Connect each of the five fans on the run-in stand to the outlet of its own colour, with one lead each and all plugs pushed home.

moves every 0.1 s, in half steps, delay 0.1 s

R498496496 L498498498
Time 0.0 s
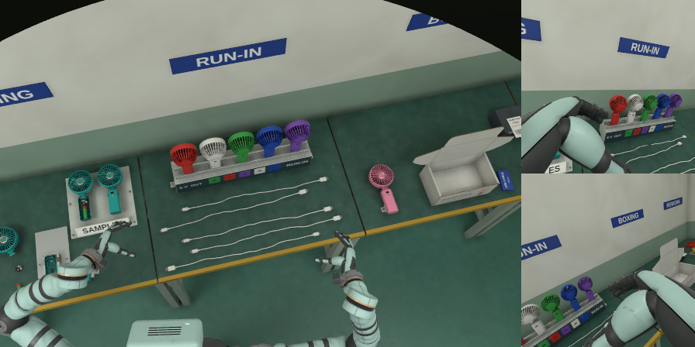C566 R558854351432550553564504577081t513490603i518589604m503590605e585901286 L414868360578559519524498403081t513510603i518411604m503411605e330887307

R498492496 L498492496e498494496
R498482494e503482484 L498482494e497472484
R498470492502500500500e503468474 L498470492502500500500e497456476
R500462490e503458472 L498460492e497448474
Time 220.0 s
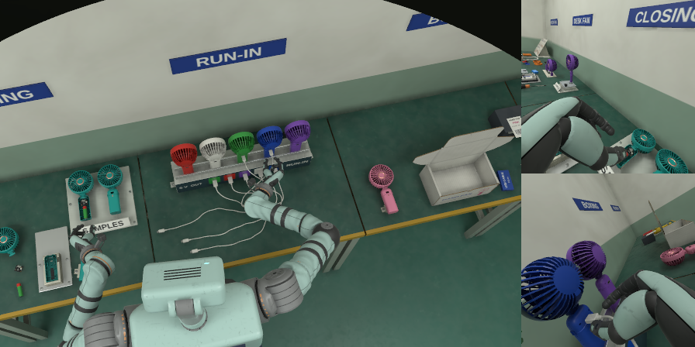C566 R522928453481522596598499520011t512523604i512556605m505536562e563893369 L370903381507558581600499492011t513477604i513444606m505464562e367917285

R431490461484472487500
R427494461484470487500e498490510
R427496461484470487500e494488512
R429494461484472487500e490492512
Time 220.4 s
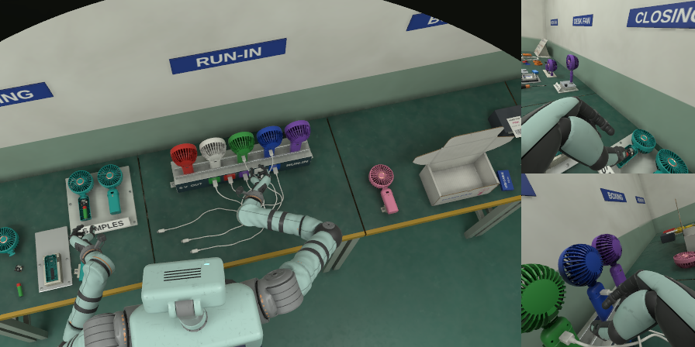C566 R506926443464536586591494541011t512523604i512556605m505536562e564891370 L370903381507558581600499492011t513477604i513444606m505464562e367917285

R429494461484472487500e487494514
R427494461482470487500
R427494463482470489500
R427494463482472489500
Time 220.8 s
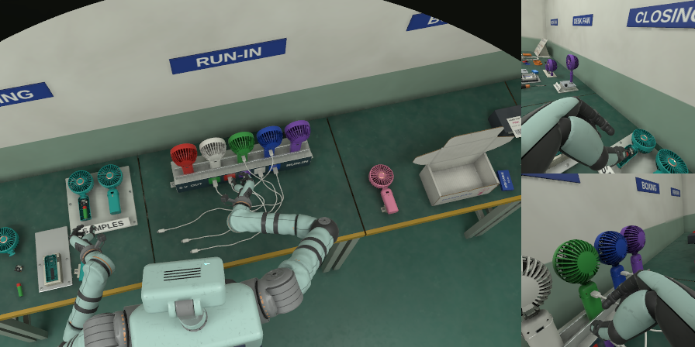C566 R489926435451551571579492561011t512523604i512556605m505536562e561890373 L370903381507558581600499492011t513477604i513444606m505464562e367917285

R427494461482472487500
R427496461484470487500
R429498463484470487500e467490525
R433504463482472487500e463490525
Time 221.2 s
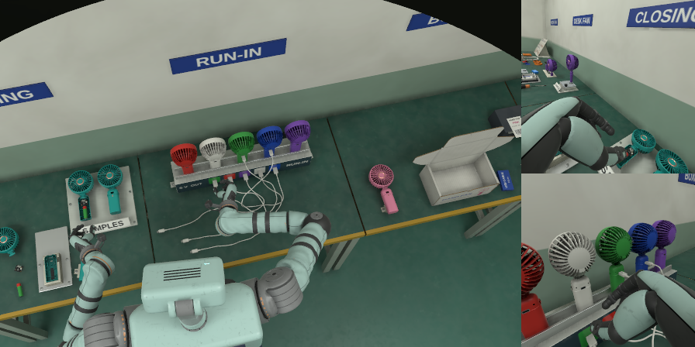C566 R473926426443564552563494577011t512523604i512556605m505536562e555889377 L370903381507558581600499492011t513477604i513444606m505464562e367917285

R435510464484472489500e465496517
R443518468490468494500
R451528470494466500500
R457536470496466504500
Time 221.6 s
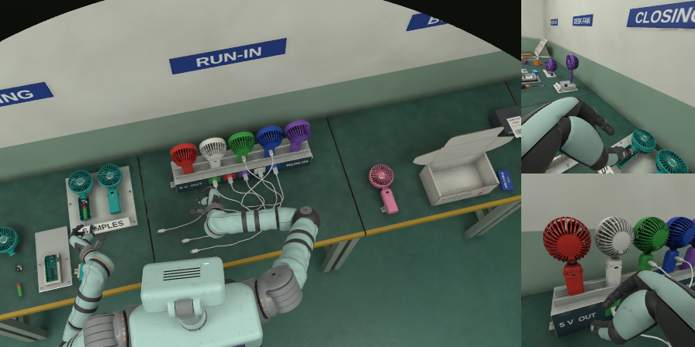C566 R458929418439573531544499590011t512523604i512556605m505536562e547889381 L370903381507558581600499492011t513477604i513444606m505464562e367917285

R461540470500466508500
R465544473502466508500
R467550475500464508500
R467554475500464508500
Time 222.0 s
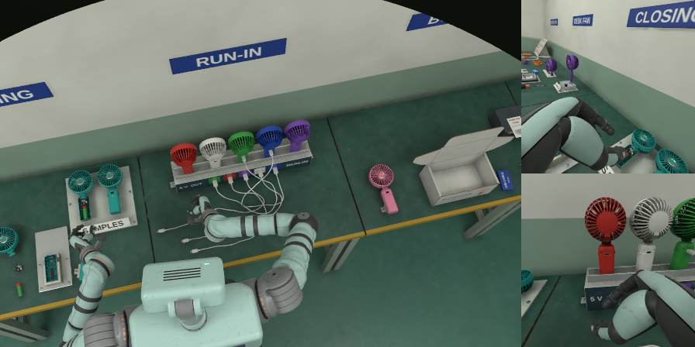C566 R449937413431571515523501597011t512523604i512556605m505536562e546894378 L370903381507558581600499492011t513477604i513444606m505464562e367917285

R467556475502466508500
R469554475502468508500
R471550477500468508500e480514497
R475544479500472506500e476504505
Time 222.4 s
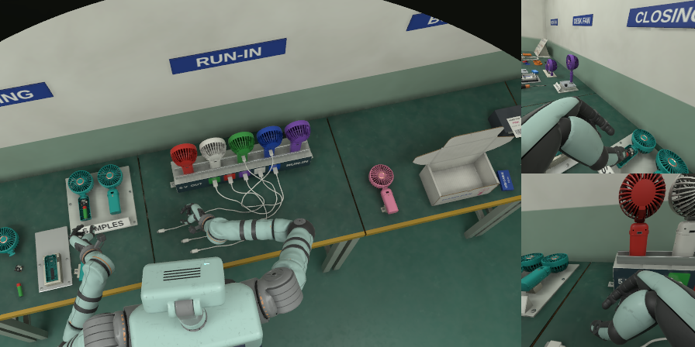C566 R440951406426567495493500600011t512523604i512556605m505536562e544900374 L370903381507558581600499492011t513477604i513444606m505464562e367917285

R481534483500478504500e476502505
R490518490502488502500e486502503
Re496502502
R502498498500498500500
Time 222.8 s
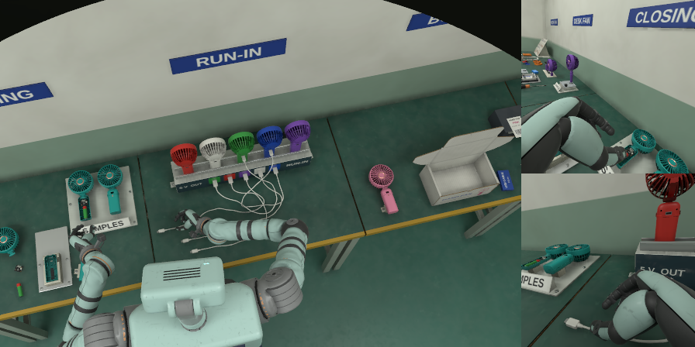C566 R435959402425564483477500597011t512523604i512556605m505536562e539901375 L370903381507558581600499492011t513477604i513444606m505464562e367917285

hold
hold
hold
hold
R480506495498502504500
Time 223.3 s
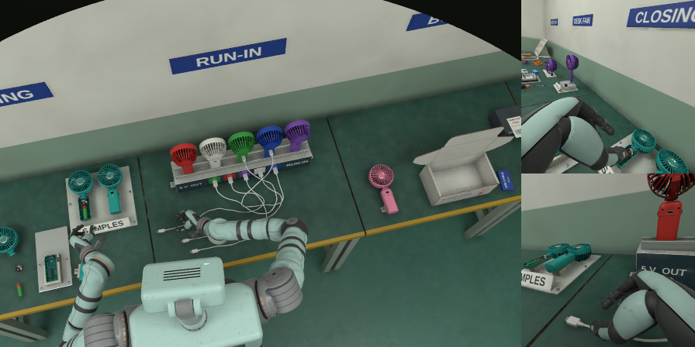C566 R435959402426564482476500597011t512523604i512556605m505536562e539901376 L370903381507558581600499492011t513477604i513444606m505464562e367917285

R460518492496502508500e460524486
R454524492496502508500e453526484
R456526492496502508500e453526480
R466526493498502506500e459526476
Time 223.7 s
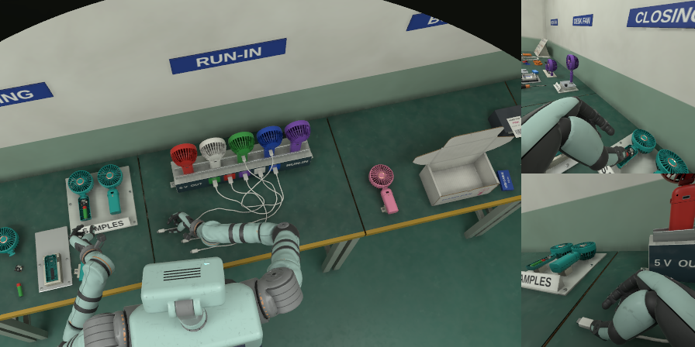C566 R427963401422560481477502597011t512523604i512556605m505536562e532905373 L370903381507558581600499492011t513477604i513444606m505464562e367917285

R476524493500500504500
R486520495
R492514496
R498506498
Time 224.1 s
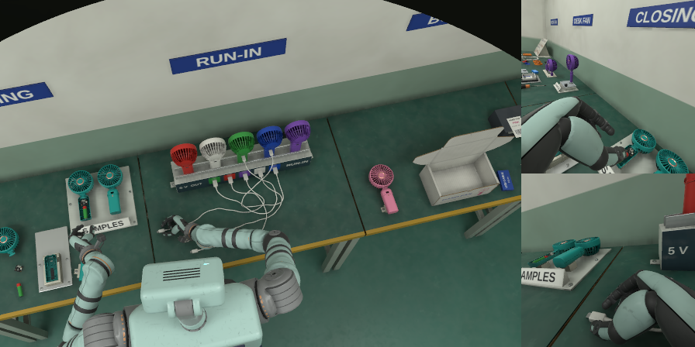C566 R421969400421557480477502597011t512523604i512556605m505536562e525910368 L370903381507558581600499492011t513477604i513444606m505464562e367917285

R500500500500502500500
hold
R502498498t501503500i501497500
Rt501506499i501495499m500500498
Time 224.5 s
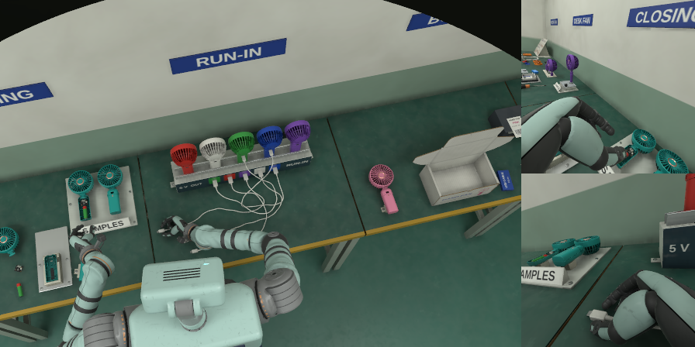C566 R421970400420557481478502597011t512523604i513555605m505536562e523911367 L370903381507558581600499492011t513477604i513444606m505464562e367917285

Rm500500497
R502498498t500505499i500496499
Rt500501500i500499500m500500497
Rt500501500i500499500
Rt500502500i500498500m500500497
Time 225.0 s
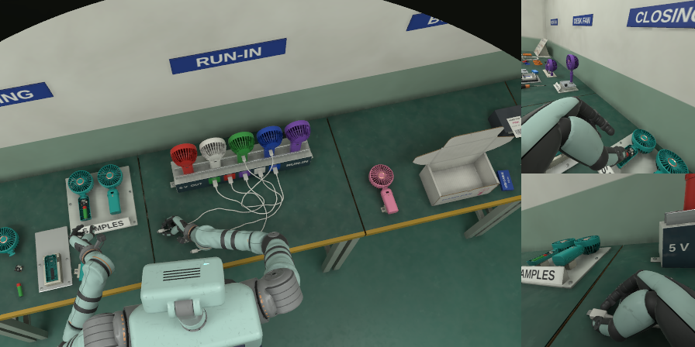C566 R421970400420558481478502598004t513527604i513551604m505537558e523911367 L370903381507558581600499492011t513477604i513444606m505464562e367917285

hold
Rt499503499i500497499
Rt500504499i501496499m500501499
R502498498t500503499
R504498498i500497500
hold
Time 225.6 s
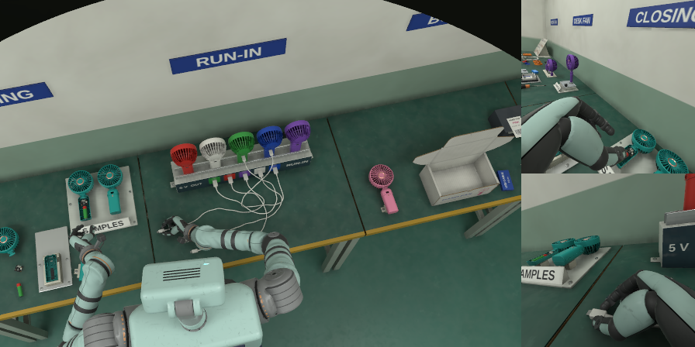C566 R421970400420558481478502598003t514528604i514551605m505537556e523911367 L370903381507558581600499492011t513477604i513444606m505464562e367917285

Ri500497499
Rt500504499i501496498
Rt500505499i501495498
Ri501494498m500500499
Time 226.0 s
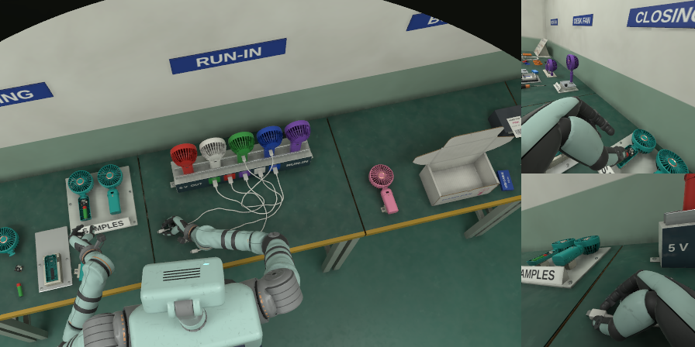C566 R421970400420558481478502597003t514528604i514550605m505537556e524911367 L370903381507558581600499492011t513477604i513444606m505464562e367917285

Rt499504499i500496499
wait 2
R504478500
R508458500t500503499
R518442503500508500500
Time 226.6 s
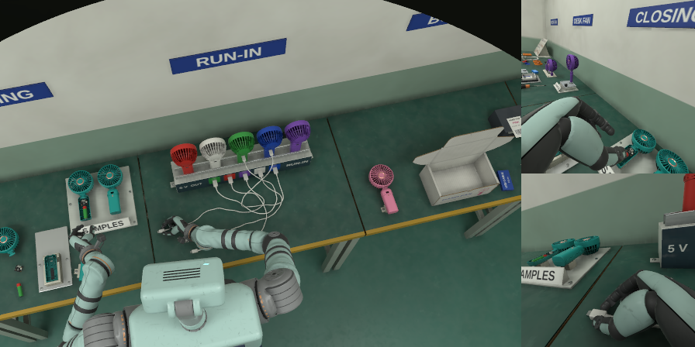C566 R422968400420558481478502598003t513529604i513551605m505537555e525910368 L370903381507558581600499492011t513477604i513444606m505464562e367917285

R530428507500518500500t501504499
R540416508500524500500i501495499
R548410510500526502500t501506498i501494498
R552406510500528502500t500507498i501493498m500500499
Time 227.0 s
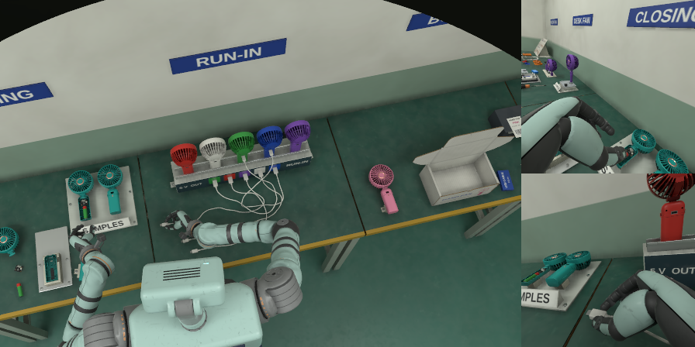C566 R426956402419558489487502599003t513528604i513550605m505537555e533901376 L370903381507558581600499492011t513477604i513444606m505464562e367917285

R556408514500528500500t500508498i501492498
R563418518500530500500t500509497i501491497m500500499e548470508
R573430525502532500500t501510497i501490496m500500499
R585448529502532500500t502511497i502489496
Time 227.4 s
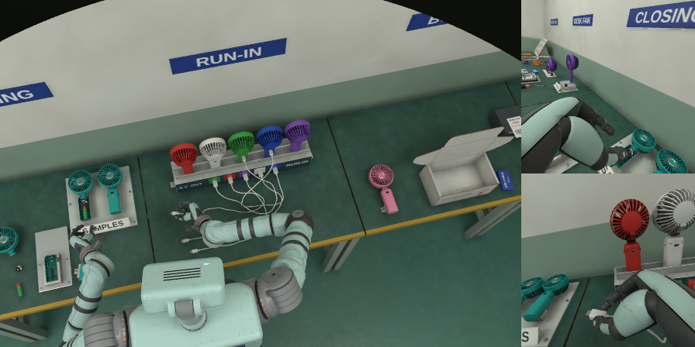C566 R440934406419558508512502599002t513529604i513550605m505537554e545893380 L370903381507558581600499492011t513477604i513444606m505464562e367917285

R593462534500532500500
R597478536500532500500
R599492536502530500500
R599498538502530500500
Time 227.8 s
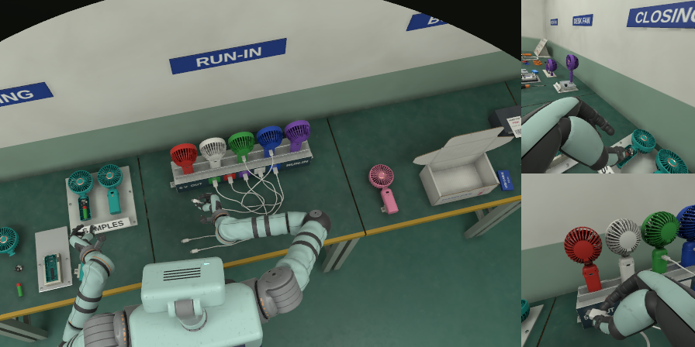C566 R460926413423558527535502594002t513529604i514549605m505537553e557887377 L370903381507558581600499492011t513477604i513444606m505464562e367917285

R599498538502530500500
R597498538500528500500
R597498536500528500500
R597498536502530500500e537474479
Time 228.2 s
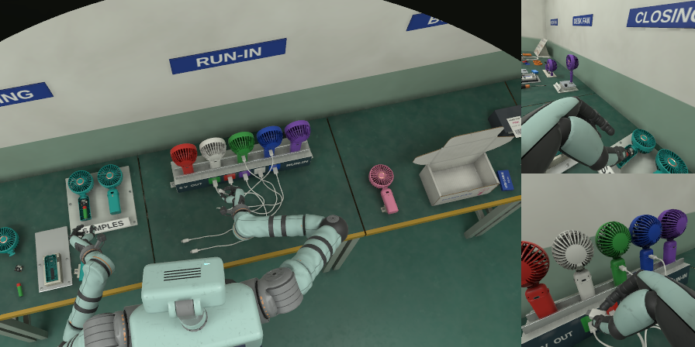C566 R482926422431558544554502584002t513529604i514550605m505537553e569883371 L370903381507558581600499492011t513477604i513444606m505464562e367917285

R597496536502530500500e533470483
R597498536500528498500
R597498538500528498500
R595496538500530500500
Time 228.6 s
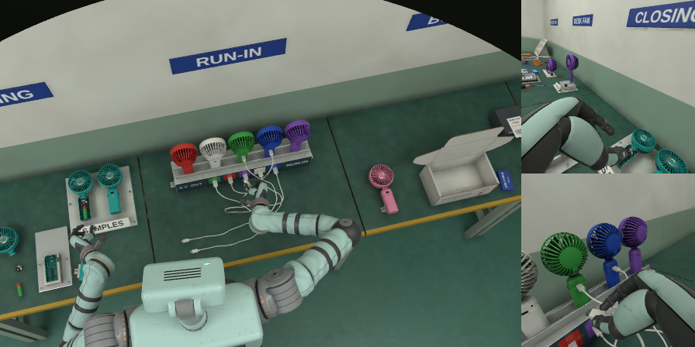C566 R504927431442558558571501570002t513529604i514550605m505537553e577876367 L370903381507558581600499492011t513477604i513444606m505464562e367917285

R595498536500530500500
R597498536502528498500
R597496536502528498500
R595496536500528500500
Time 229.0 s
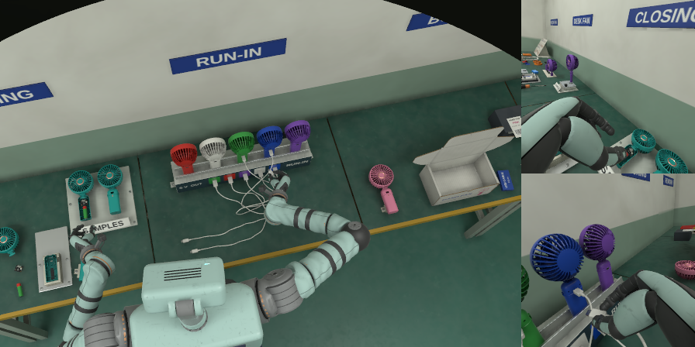C566 R526927440456558569585501553002t513529604i514550605m505537553e582872363 L370903381507558581600499492011t513477604i513444606m505464562e367917285

R591496537500528500500
R578502541500528498500e496496508
R562506546500526498500e483506519
R528510551500524500500
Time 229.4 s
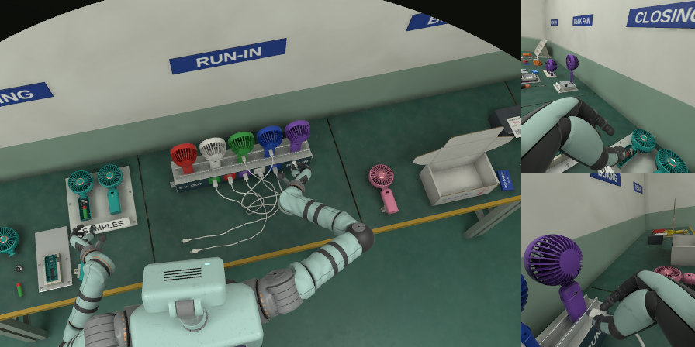C566 R547927449472558577594501534002t513529604i514550605m505537553e583870362 L370903381507558581600499492011t513477604i513444606m505464562e367917285

R500512552500520500500
R488508544500512498500
R487502532
R491498514502502500500
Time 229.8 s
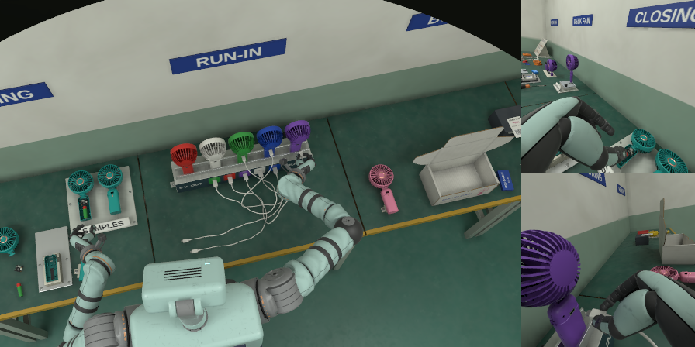C566 R551930460483558580598500520002t513529604i514550605m505537553e576875369 L370903381507558581600499492011t513477604i513444606m505464562e367917285

hold
hold
hold
hold
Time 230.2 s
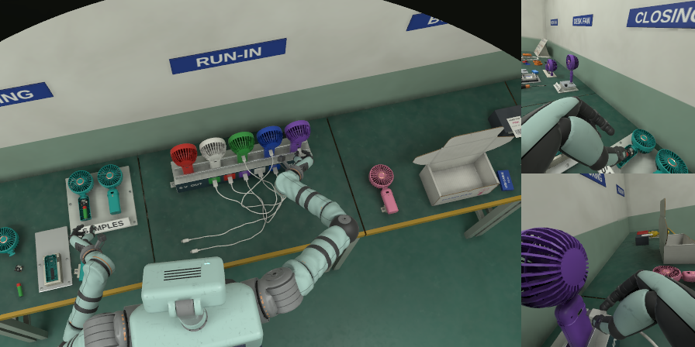C566 R550930462484558580598500520002t513529604i514550605m505537553e574876370 L370903381507558581600499492011t513477604i513444606m505464562e367917285

hold
R498496500
R496496500
hold
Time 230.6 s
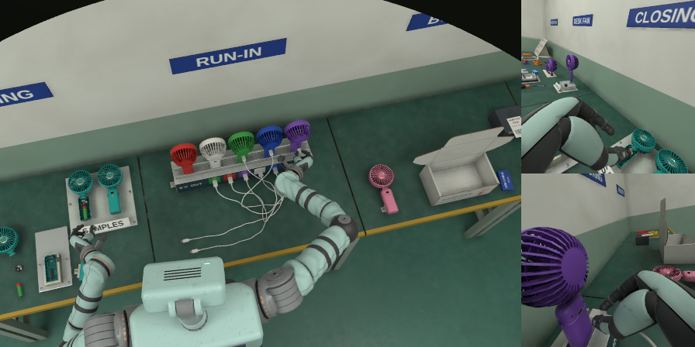C566 R550930462484558580598500520002t513529604i514550605m505537553e574876370 L370903381507558581600499492011t513477604i513444606m505464562e367917285

hold
hold
hold
hold
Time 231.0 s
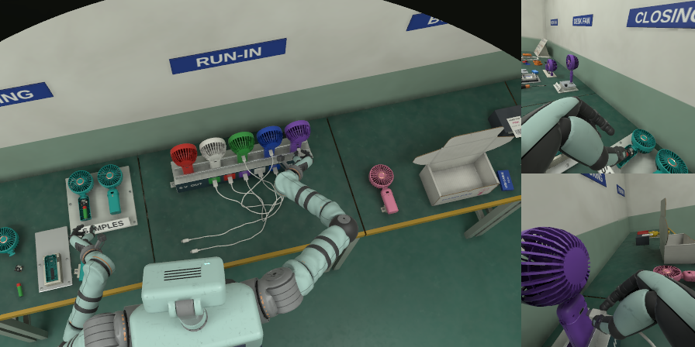C566 R549930463484558580598500520002t513529604i514550605m505537553e574876370 L370903381507558581600499492011t513477604i513444606m505464562e367917285

hold
hold
hold
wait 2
R498490502490502496500e496508500
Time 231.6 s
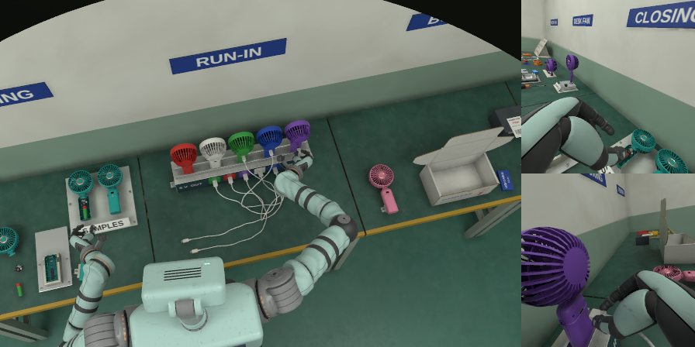C566 R549930463484558580598500520002t513529604i514550605m505537553e574876370 L370903381507558581600499492011t513477604i513444606m505464562e367917285

R496484506482506493500e488526498
R498488506486504495500e488530498
R500494504e492520498
R498500504e492516498
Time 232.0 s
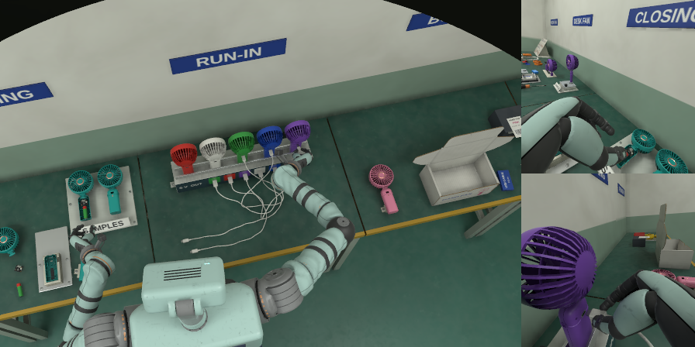C566 R549929464488565575598499517002t513529604i514550605m505537553e572880370 L370903381507558581600499492011t513477604i513444606m505464562e367917285

R498502504e492516498
R500502504e492516498
R500502502e492516498
R500500504e492514498
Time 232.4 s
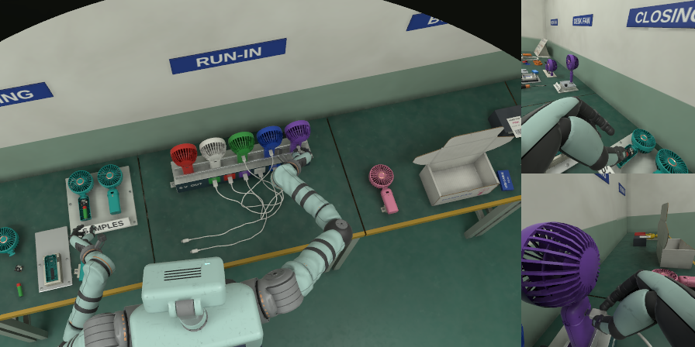C566 R549930465487565575598499517002t513529604i514550605m505537553e571884369 L370903381507558581600499492011t513477604i513444606m505464562e367917285

R498498504e492514500
R498496504e492512500
R498496504e494510500
Re496506500
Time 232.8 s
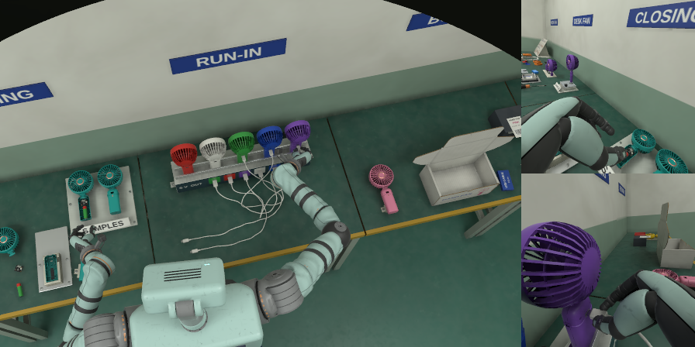C566 R549930466488565575599499517002t513529604i514550605m505537553e570887369 L370903381507558581600499492011t513477604i513444606m505464562e367917285

hold
hold
hold
hold
R496496504500502502500t503513496i501488496
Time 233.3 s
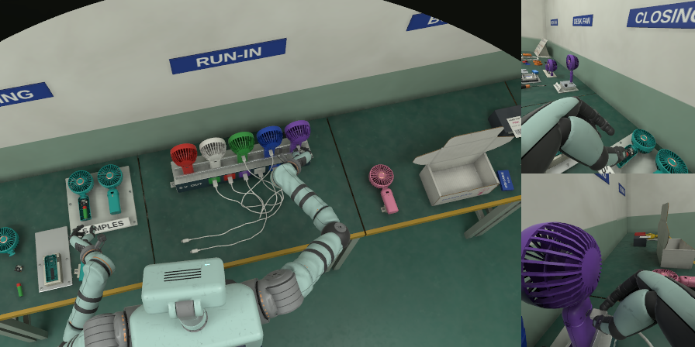C566 R549930466488565575598499517002t513529604i514550605m505537553e569887368 L370903381507558581600499492011t513477604i513444606m505464562e367917285

R496496506498504504500t504515494i502486494e488508504
R496498506498504502500i503485494e486514501
Rt504516495i503484494e490512502
R498500506
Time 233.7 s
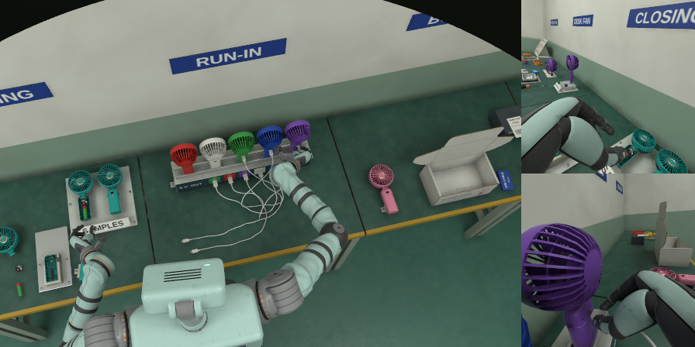C566 R549930466488566574599501515001t513530604i514550605m505537553e568888368 L370903380507558581600499492011t513477604i513444606m505464562e367917285

R498498506500500502500
hold
R498500506500500500500
R498500506502500500500t504518492i503481491
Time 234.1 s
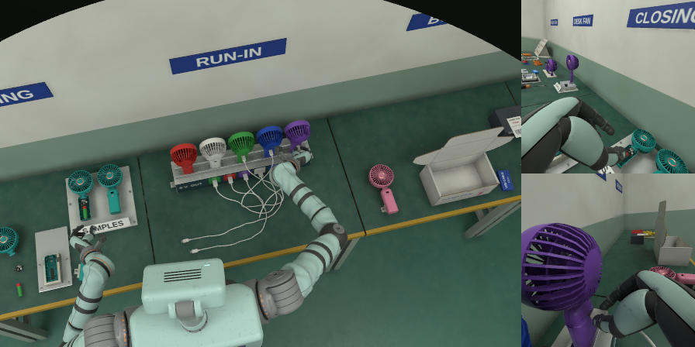C566 R549930466488566574599501515001t513530604i514550605m505537553e568889368 L370902380507558581600499492011t513477604i513444606m505464562e367917285

R496500508510502506500t504522490i504477489e490520492
R496502508520504511500e487536481
R498502506524506511500e487536481
R496504508526506511500
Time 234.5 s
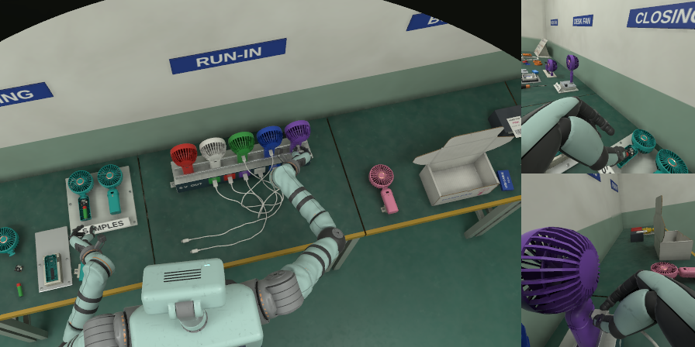C566 R548930466487558580599505513001t513530604i513549605m505537553e567893366 L370903380507558581600499492011t513477604i513444606m505464562e367917285

R496504510526506511500
R494502510526508511500
R494502512524508509500
R493502514520506507500
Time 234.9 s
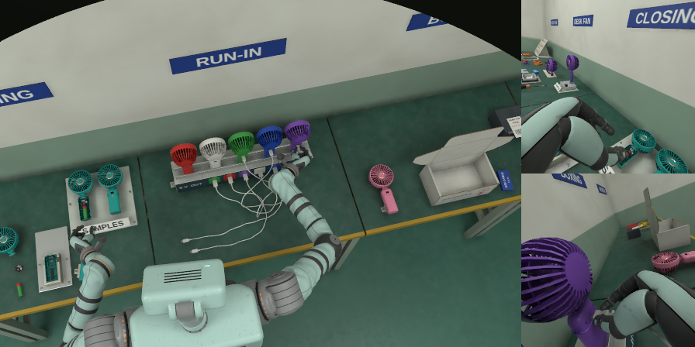C566 R548930466488543589599510509001t512530604i513549605m505537553e564899363 L370902380507558581600499492011t513477604i513444606m505464562e367917285

R493500514512504506500t503523490
R493500514504504504500
hold
R496500512500500502500
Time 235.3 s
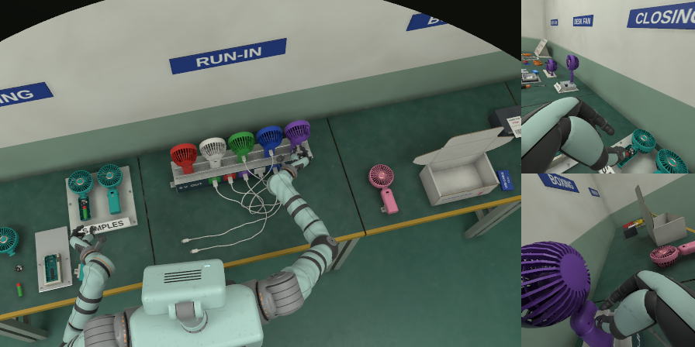C566 R548930467490535593599514505000t510531604i513550605m505537553e562901362 L370902380507558581600499492011t513477604i513444606m505464562e367917285

R496498510
hold
hold
R496498510496498498500t506524489i505475488
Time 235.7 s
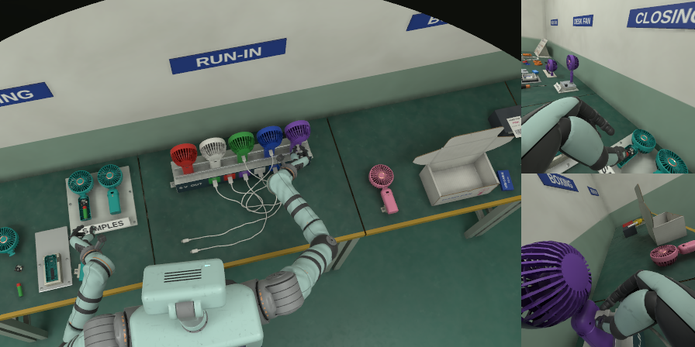C566 R548930468490535593599515505000t510531604i513550605m505537553e562901363 L370902380507558581600499492011t513477604i513444606m505464562e367917285

R496496512492498496500t506525488
R495496514492498496500i505474487
R495498514494498498500
hold
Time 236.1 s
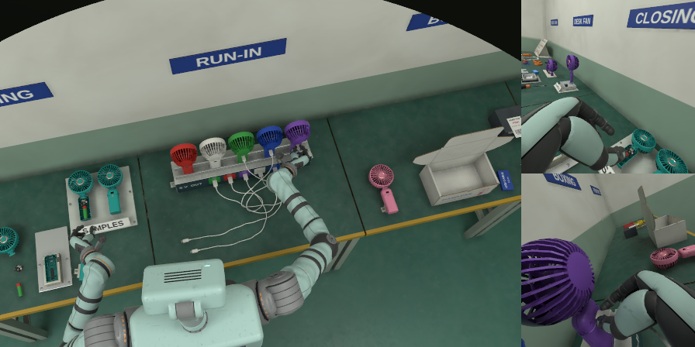C566 R548930468490539592599513505000t509532603i513550605m505537553e562900364 L370902380507558581600499492011t513477604i513444606m505464562e367917285

R496498512
hold
hold
R500498504t504512496i502486495
